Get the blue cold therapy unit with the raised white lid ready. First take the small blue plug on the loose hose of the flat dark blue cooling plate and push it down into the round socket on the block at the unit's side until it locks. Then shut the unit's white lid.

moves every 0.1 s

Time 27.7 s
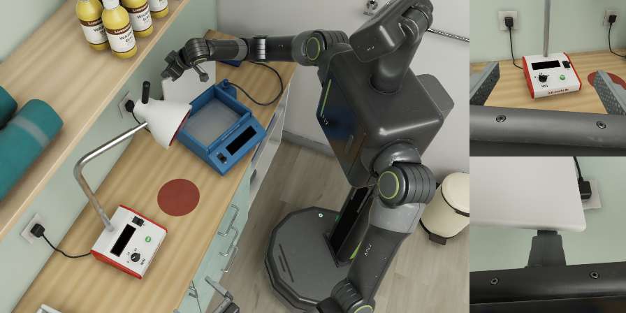C557 R436773513439575523464499407000e524764538 L469792328425507566566505575110e577781322

R527511477500498499500
R530514474499497498500
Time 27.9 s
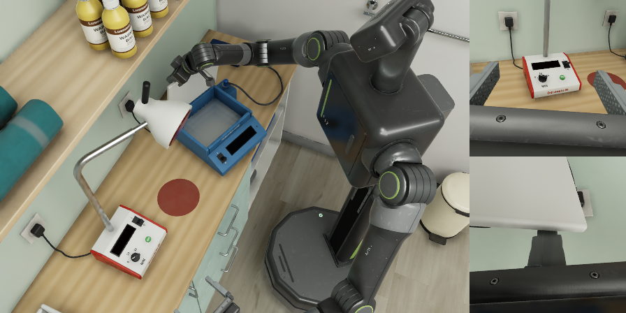C557 R442775508438575522466500406000e527768535 L469792328425507566566505575110e577781322

R530517473499496498500
R530519474500496498500
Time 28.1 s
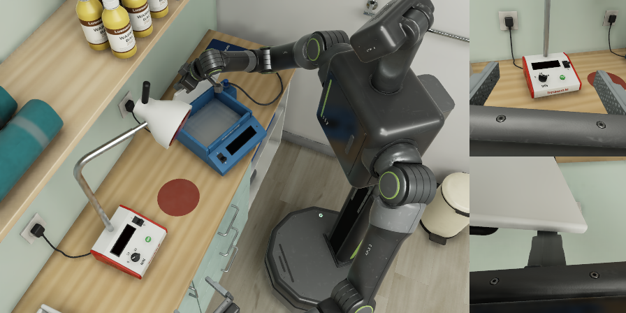C557 R448779503439576520468499405000e530773532 L469792328425507566566505575110e577781322

R529522474500497499500
R528525475500497499500
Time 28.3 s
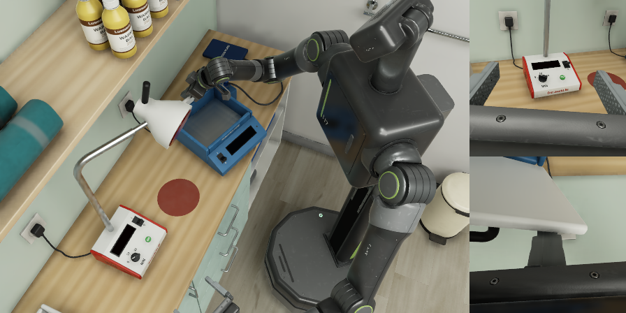C557 R454783497439577519471500404000e536781525 L469792328425507566566505575110e577781322

R526528477500497499500
R524530479500498500500
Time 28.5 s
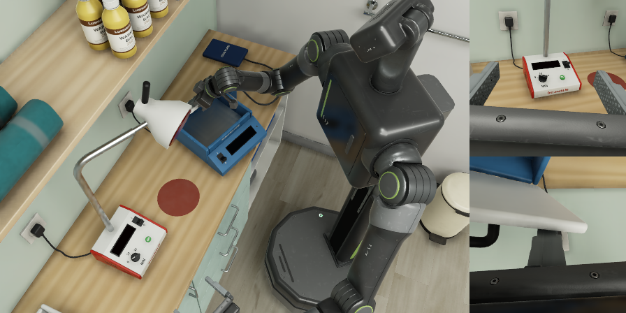C557 R460789492439577517473500404000e543788517 L469792328425507566566505575110e577781322

R522532481
R519534483500499500500
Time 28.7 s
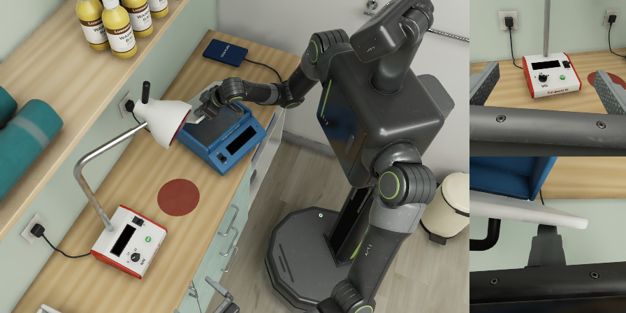C557 R465796488439577517473500404000e552794508 L469792328425507566566505575110e577781322

R517536486
R515538488500499501500
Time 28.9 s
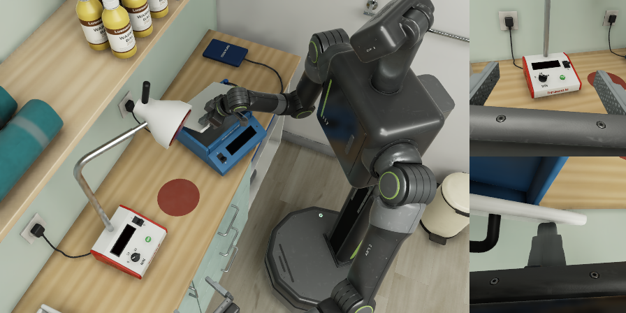C557 R468804484438577517474500403000e561797500 L469792328425507566566505575110e577781322

R512538491500498501500
R509535493
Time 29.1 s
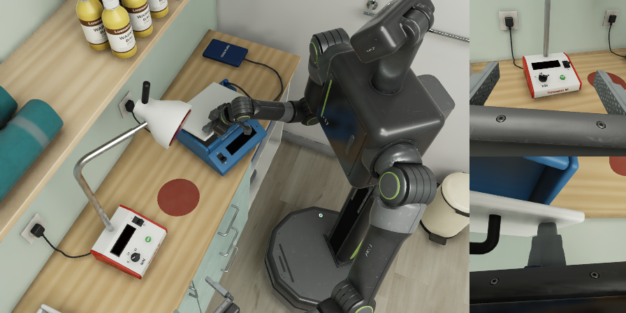C557 R470811482438577516475500403000e570798495 L469792328425507566566505575110e577781322

R505528496
R503519499
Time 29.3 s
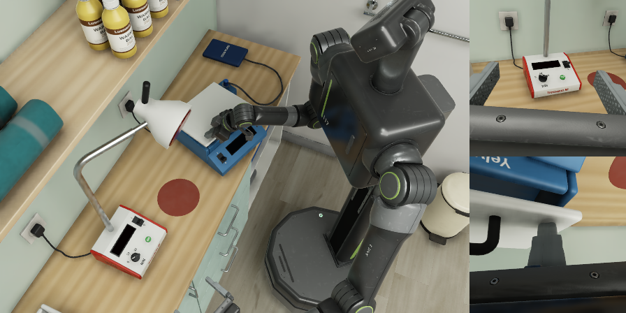C557 R472820481438576516476500403000e574798492 L469792328425507566566505575110e577781322

R502510500
R501504501
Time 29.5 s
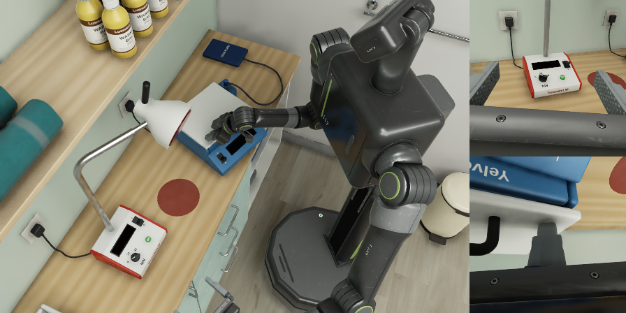C557 R472822481438576516476500403000e575798491 L469792328425507566566505575110e577781322

R501501501
R501501501
